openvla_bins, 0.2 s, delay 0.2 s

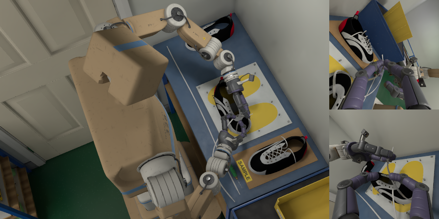R 293 34 1605, 42 -77 49, 75 60 29, 20, tips 0 -19 130, 0 18 130. L 323 19 1578, 37 92 -13, -44 5 -90, 0, tips 0 6 147, 0 -7 148. Base. Camera 1660, -12 -41 -90

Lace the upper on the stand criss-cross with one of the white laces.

122 146 121 107 140 124 41 128 128 128 128 128 128 127 126 121 128 130 128 0 128 128 128 128 128 128 128 128 128
